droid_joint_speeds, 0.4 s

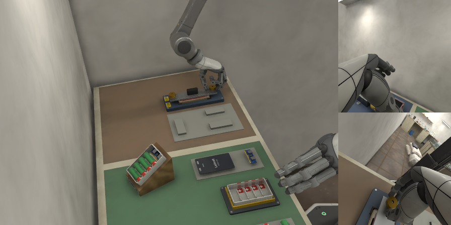R joints -7 88 -49 80 -66 70 12, 184 -599 50, 1 0 -100, -79 61 0, 24, tips 14 25 134, 26 66 136, 7 66 136, -11 43 71. L joints 18 25 -38 126 -15 -59 90, 611 68 340, 53 -61 -59, -85 -35 -40, 104, tips 9 10 133, 25 -112 135, 7 -113 135, -11 -113 131. Torso joints 916. Base. Camera 1149 425 944, -47 -66 -58, -76 64 -10

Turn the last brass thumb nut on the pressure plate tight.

[-0.05, -0.01, 0.02, -0.04, 0.13, -0.02, 0.07, 0.95, 0.004, 0.041, -0.008, -0.004, -0.022, -0.004, 0.000, -0.011, -0.006, 0.000, -0.001, -0.006, 0.00, 0.00, 0.00, 0.00, 0.00, 0.00, 0.00, 0.00, 0.000, 0.000, 0.000, 0.000, 0.000, 0.000, 0.000, 0.000, 0.000, 0.000, 0.000, 0.000, 0.000, 0.000, 0.000, 0.000]
